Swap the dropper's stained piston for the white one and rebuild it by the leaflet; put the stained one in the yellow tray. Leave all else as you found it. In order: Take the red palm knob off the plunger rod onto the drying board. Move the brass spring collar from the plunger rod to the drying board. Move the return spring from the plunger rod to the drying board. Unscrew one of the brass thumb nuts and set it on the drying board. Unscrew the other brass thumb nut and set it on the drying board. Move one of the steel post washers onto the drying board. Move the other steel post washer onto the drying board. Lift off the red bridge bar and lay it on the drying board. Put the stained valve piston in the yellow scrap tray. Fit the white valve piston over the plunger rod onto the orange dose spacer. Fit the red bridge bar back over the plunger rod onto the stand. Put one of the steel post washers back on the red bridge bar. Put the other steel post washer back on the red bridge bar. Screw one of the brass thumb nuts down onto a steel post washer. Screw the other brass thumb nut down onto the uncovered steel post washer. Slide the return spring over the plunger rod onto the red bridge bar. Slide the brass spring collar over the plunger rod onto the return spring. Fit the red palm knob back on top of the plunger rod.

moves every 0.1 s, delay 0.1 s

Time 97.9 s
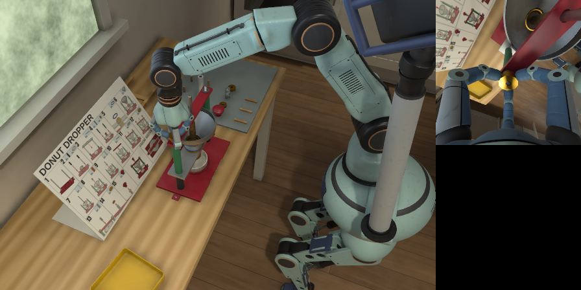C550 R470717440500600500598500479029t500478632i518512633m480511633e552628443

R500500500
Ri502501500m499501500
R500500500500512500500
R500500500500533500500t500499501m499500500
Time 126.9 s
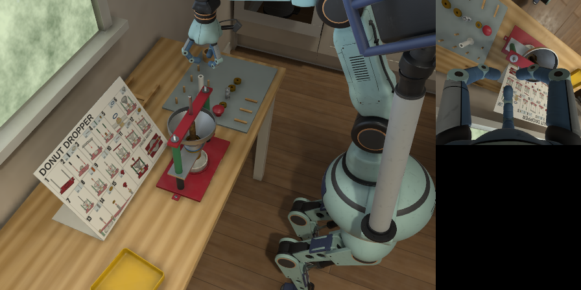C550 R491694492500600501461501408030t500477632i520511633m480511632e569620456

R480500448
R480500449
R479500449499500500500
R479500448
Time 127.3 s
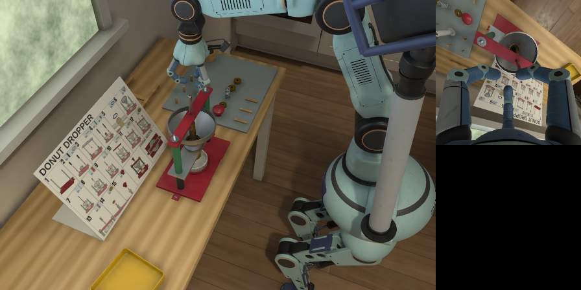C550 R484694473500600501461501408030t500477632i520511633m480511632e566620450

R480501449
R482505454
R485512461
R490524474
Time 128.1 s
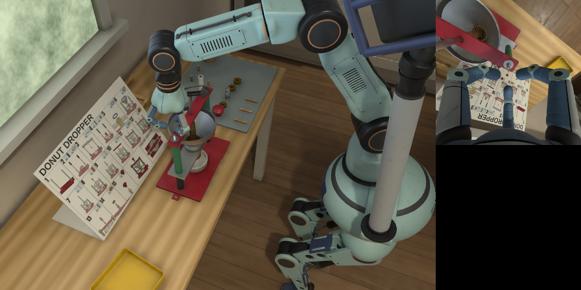C550 R470707440500600500461500408030t500477632i520511633m480511632e555626443

hold
hold
hold
R500506500
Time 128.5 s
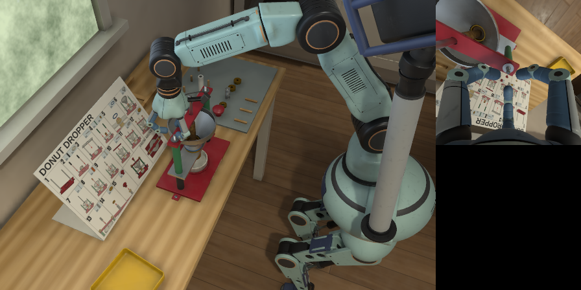C550 R470710440500600500461500408030t500477632i520511633m480511632e555627443

R500512500
R500517500
R501518500
R500515500
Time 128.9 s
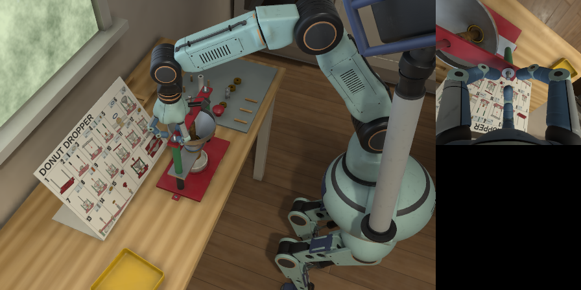C550 R470716440500600500461500408030t500477632i520511633m480511632e553627443

R500510500
R500505499
hold
hold
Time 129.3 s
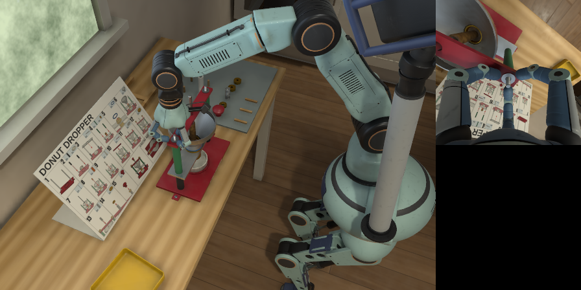C550 R471719440500600500461500408030t500477632i520511632m480511632e552628443

Ri500501500
Rt500505500i496498500m504498500
hold
Ri496498500m504498500
Rt500503500i502501500m498501500
Rt500503501
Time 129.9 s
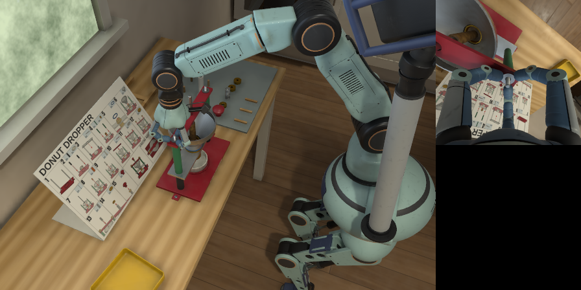C550 R470719440500600500461500408022t500482632i516509632m483509632e552628443

R500502500
Rt500500499i496498499m504498499
Rt500500499i493496498m507496498
R500501499
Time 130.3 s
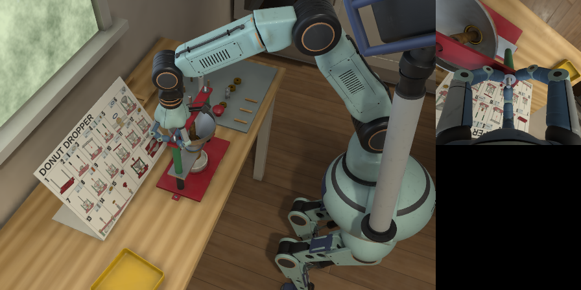C550 R471719440500600500461500408024t500484632i519511632m481511632e552628443

hold
hold
R500496500t500502499
R500492500
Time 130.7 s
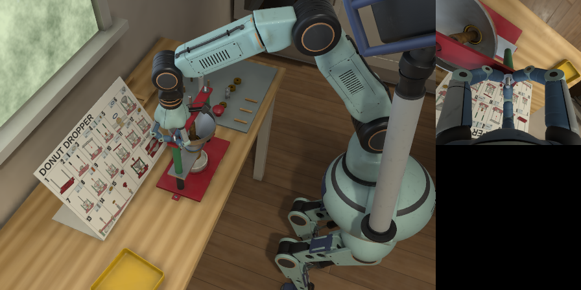C550 R471719440500600500461500408018t500483631i515508632m485508632e553628443

R500489500
R500488500t500503498i496498497m504498497
R500488500i495497497m505497497
R500488500t500504498i494497496m506497496
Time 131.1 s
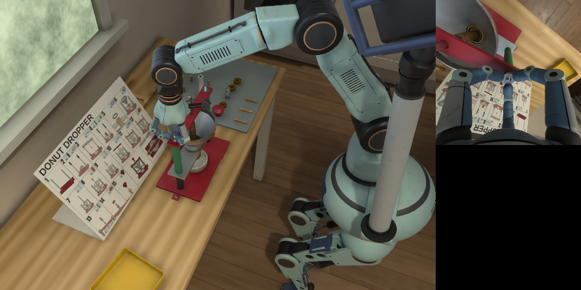C550 R471716440500600500461500408018t500483632i515508632m485508632e554627443

R499484500m506496496
R500478500t500505497i493496495m507496495
R501468502
R502461506
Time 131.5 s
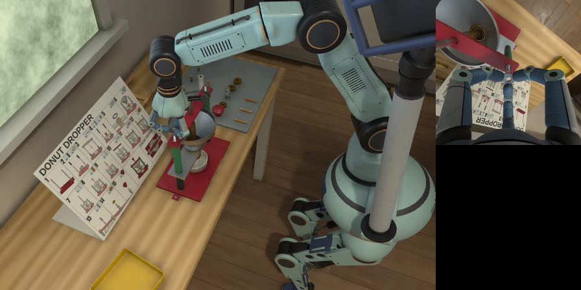C550 R470709440500600500461500408018t500483632i515508632m485508632e555626443

R506468517
R511480529
R516490541
R519497549
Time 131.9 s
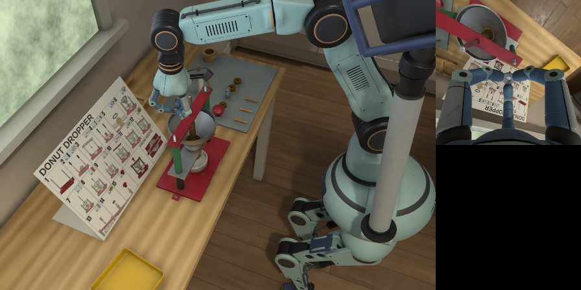C550 R473694447500600500461500408018t500483632i515508632m485508631e560623445

R520500551
R520500552
R520500551
R520500551
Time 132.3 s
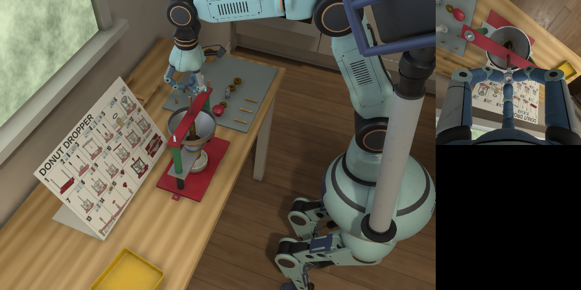C550 R481694466500600499461499408018t500483632i515508632m485508631e566620450

R520500551
R520500551
R520500552
R520500551
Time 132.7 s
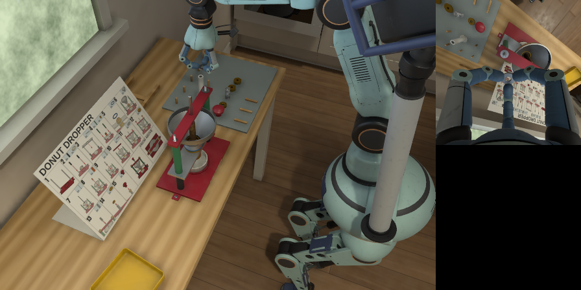C550 R491694491500600499461499408018t500483632i515508632m485508631e569620456

R520500551
R520500551m506495496
R520501551
R520502550
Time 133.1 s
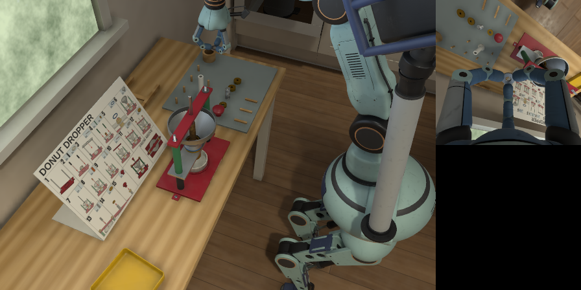C550 R499693511500600499461499408018t500483632i515508632m485508631e570621463

R519503550
R520505550
R520509551
R519513550
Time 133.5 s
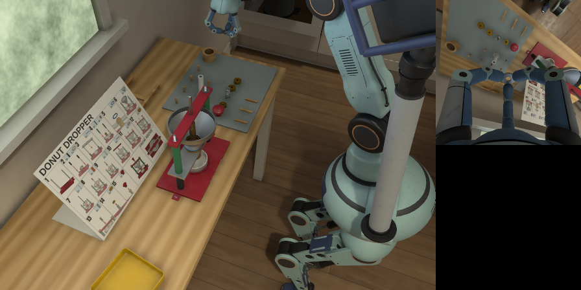C550 R508694533500600499461499408018t500483632i515508631m485508632e568626473

R519519547501500500500
R518524545
R517529542
R515534538
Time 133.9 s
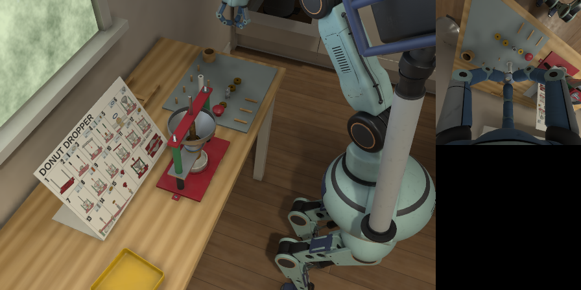C550 R518703557500600499461499408018t500483632i515508631m485508632e567634486

R513540533
R511545528
R508548522
R507551518
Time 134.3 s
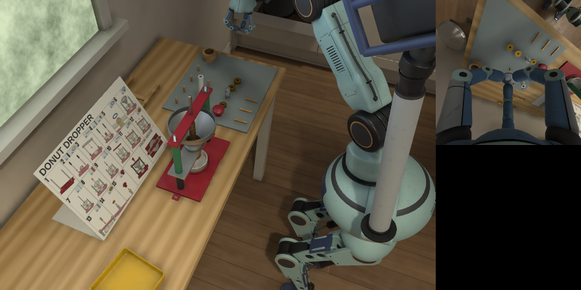C550 R523717570500600499461499408018t500483632i515508631m485508632e566644498

R505551512
R503554508501501500500
R502554505
R501554502
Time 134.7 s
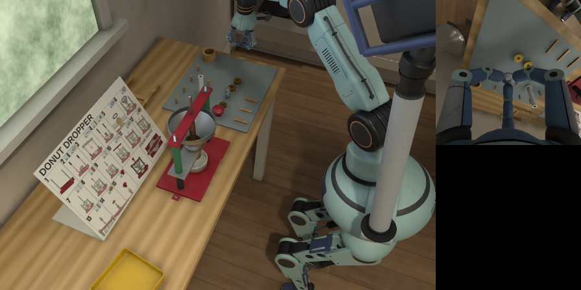C550 R526743577500600499461499408018t500483632i515508631m485508632e564654505

R500554500
R500553500
R500546500
R500536500
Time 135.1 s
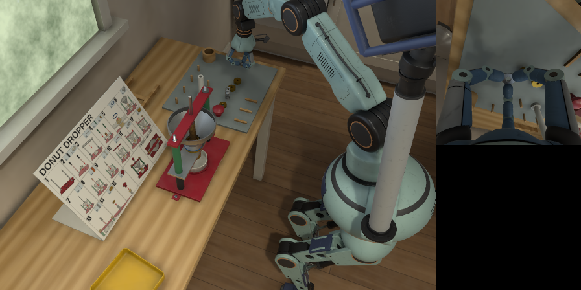C550 R527767578500600499461500408018t500483632i515508631m485508632e561664510

R500526500
R500515500
R500507500i493495495m506495496
hold
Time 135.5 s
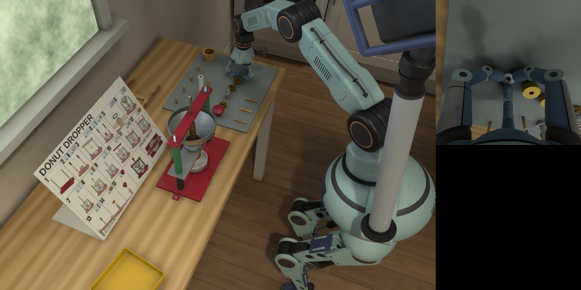C550 R527779578500600500461500408018t500483632i515508631m485508632e560671512

hold
Rt500503498i497497498m503497498
R500500500t500501500i499500500m501500500
R500499500t500498500i502501500m498501500
R500497500t500496500i504502500m496502500
Rt500495500i504502500m496502500
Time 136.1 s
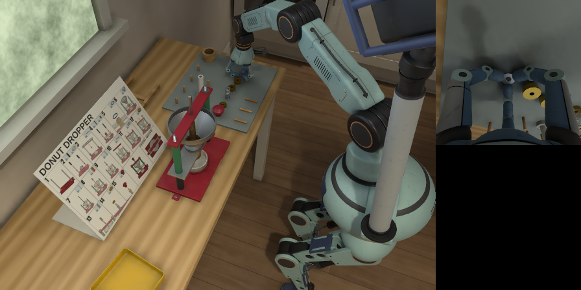C550 R526779578500600500461500408018t500483631i515508632m485508632e560671512

Ri503502501m497502501
Rt500498501i502502501
Rt500499501m499501501
R500498500t500499501
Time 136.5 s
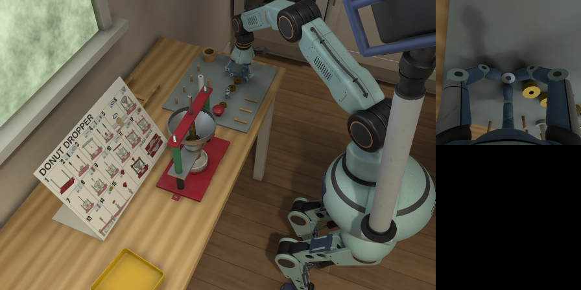C550 R527778578500600500461500408028t500478632i519511632m481510632e560671512

R500491500i501501500
R500482500
R500468500
R501457500
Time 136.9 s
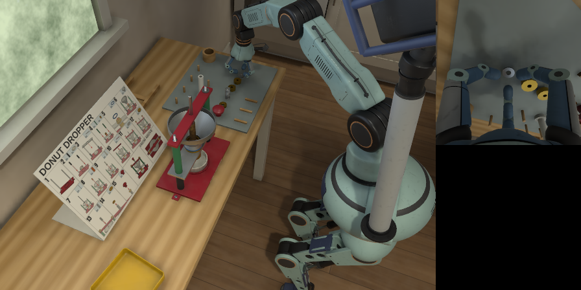C550 R526773578500600500461500408030t500477633i520511632m481511633e561668511

R500451499
R499450497
R498449495
R497449492
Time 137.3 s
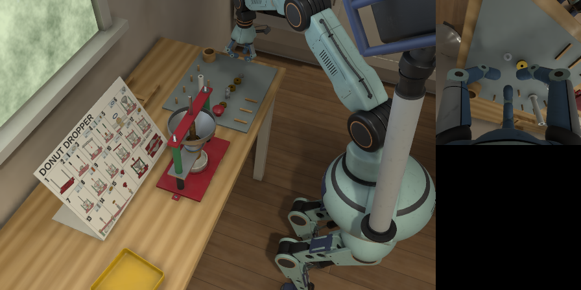C550 R526751577500600500460500408030t500477633i520512632m480511633e563657507

R495450488
R493451483
R491454478
R489457473
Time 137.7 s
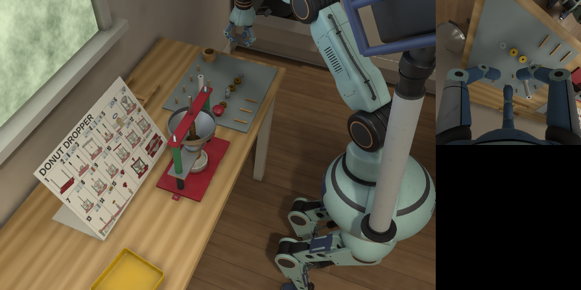C550 R524729571500600500460500408030t500477633i520512632m480511633e565646499

R487462467
R486467462
R484474459
R482480456
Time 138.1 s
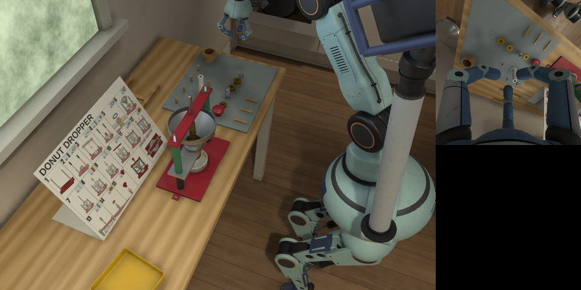C550 R519715558500600500460500408030t500477633i520512632m480511633e566635488

R481486454
R482490453
R482494452
R481498451
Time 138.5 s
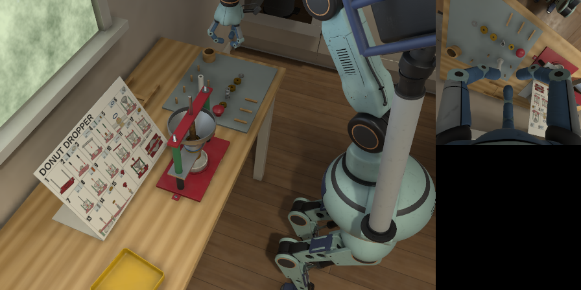C550 R510707536500600501460501408030t500477633i520512632m480511633e567627475

R481501452
R481503451
R481504452
R481504451
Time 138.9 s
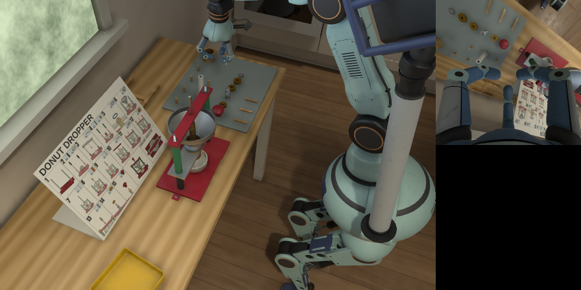C550 R501708514500600501460501408030t500477633i520512632m480511633e568623465

R482504453
R484504457
R488503468
R492502478
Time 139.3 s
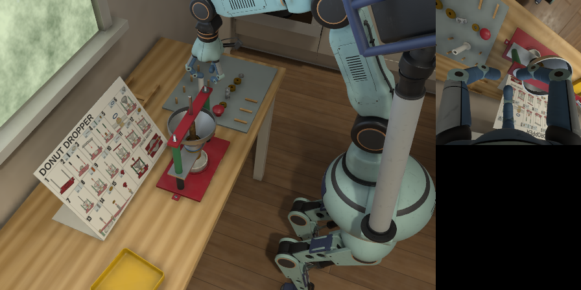C550 R494710495500600501460501408030t500477633i520512632m480511633e567621458

R495501489
hold
hold
hold
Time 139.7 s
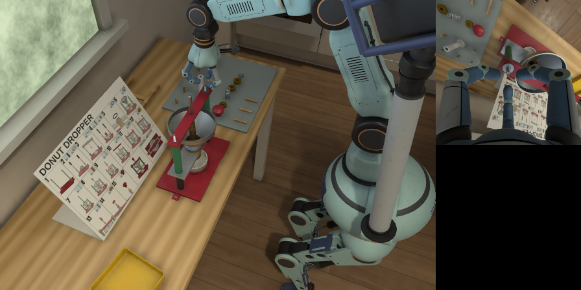C550 R492710491500600501460501408030t500477633i520512632m480511633e567621456

hold
R500506500
R500512500
R500517500
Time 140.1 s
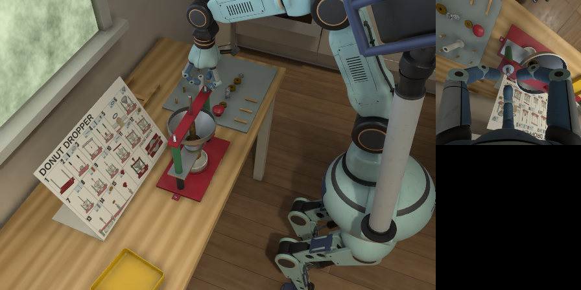C550 R492712491500600500460500408030t500477633i520512632m480511633e567621457

R501518500
R500515500
R500510500
R500506500
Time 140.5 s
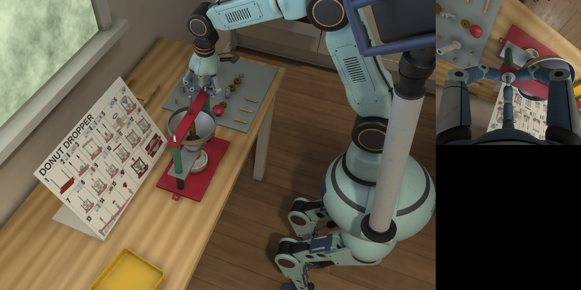C550 R492719491500600500460500408030t500477633i520512632m480511633e565622458

hold
hold
Rt500505500i496498500m504498500
hold
R500501500i499499501
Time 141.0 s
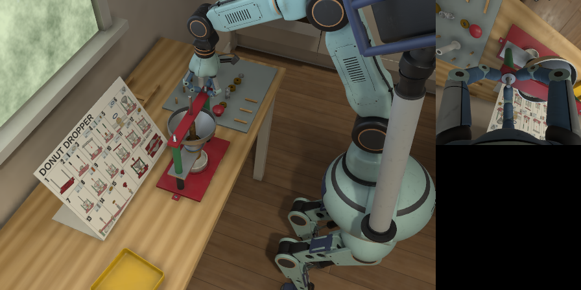C550 R492719491500600500460500408026t500480632i519511632m482510632e564623458

R500501500t500503501i502500501m504498501
Rt500503501m504498501
Rm504498500
Rt500499499i498499499m501499499
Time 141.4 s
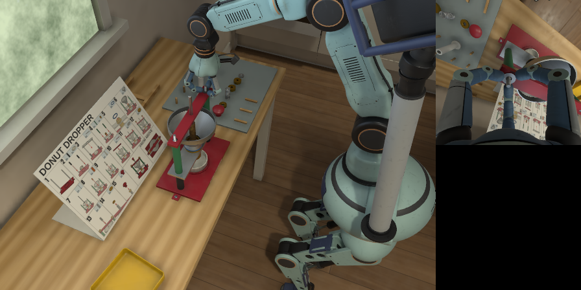C550 R492719491500600500460500408021t500483633i519511633m486509633e564623458

Rt500501498i494497498m504497497
Ri494497497
Rt500503499
hold
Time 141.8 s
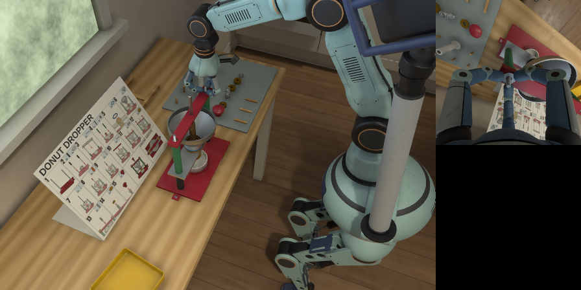C550 R492719491500600500460500408018t500483631i516509631m486508632e564623458

Ri498499499
Ri497498499m504497498
R501499499i496498498m505497497
R501495499t500504498i495497497
R500491500m507496496
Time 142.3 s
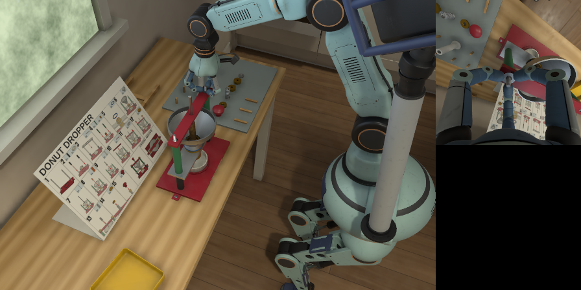C550 R492719491500600500460500408018t500483632i515509631m486508632e565623458

R500488500m506496496
R500488500i496498498
R500488500
R501486501
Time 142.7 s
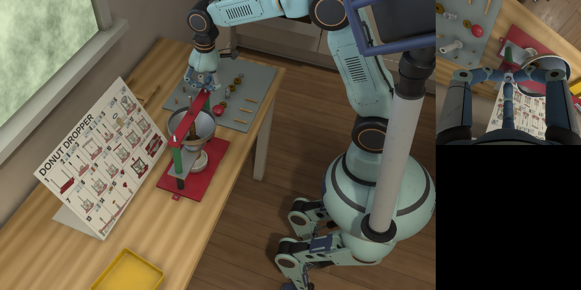C550 R492715491500600500460500408018t500483632i515509631m486508632e566622457

R501482502
R503479508
R507478519
R512484532
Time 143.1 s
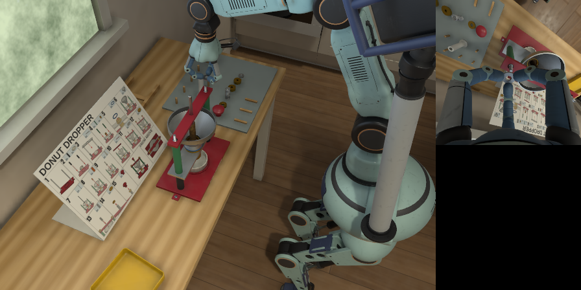C550 R493707492500600500460500408018t500483632i515509631m486508632e568621457

R517492543
R519498549
R519501551
R519501551
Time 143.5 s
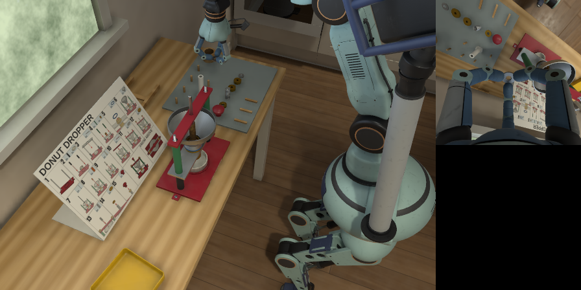C550 R499702509500600500460500408018t500483632i515509631m486508632e569621461

R520500551t500505497i496497497
R520501550t500504497i497497498m505496496
R520502550m506496496
R520503551t500505497i496497497m506495496
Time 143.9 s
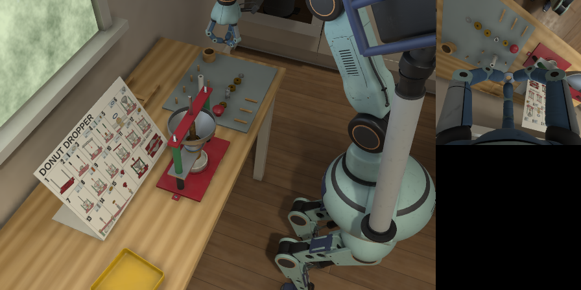C550 R509703534500600499460499408018t500483632i516509631m486508632e568625471

R519506550501499500500i495497497
R519510549t500506496i494496496m507495495
R518515548m508494494
R518520547
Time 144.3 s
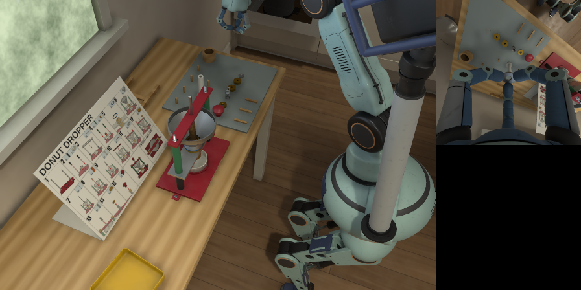C550 R518706556500600499461500408018t500483632i516509631m486507632e567632484

R517525543
R515530540
R514536536
R512541532
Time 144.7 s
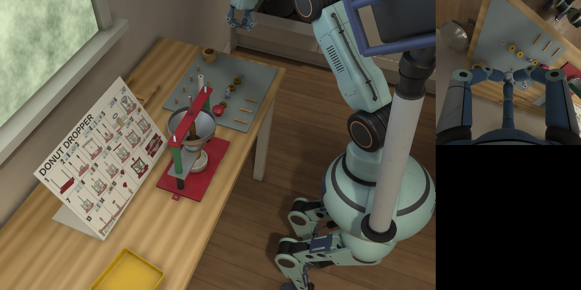C550 R525716572500600499461499408018t500483632i516508631m486507632e567644498

R510544527
R508548522
R506550516
R505552511
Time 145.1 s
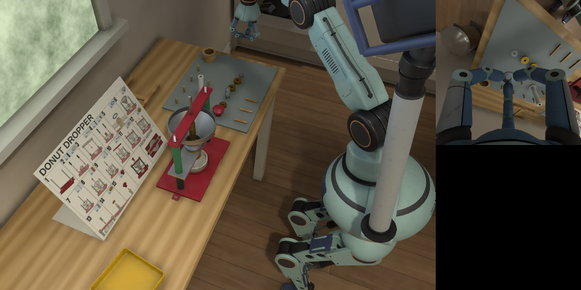C550 R530738586500600499461499408018t500483632i516508631m486507632e566657508

R504554508
R502552505
R501553502
R500549500
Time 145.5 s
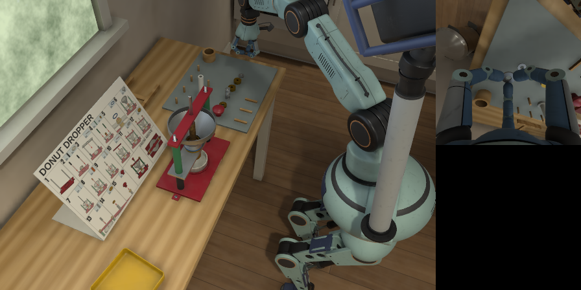C550 R531761589500600499461500408018t500483632i516508631m486507632e565668514

R500541500
R500530500
R500519500
R500511500
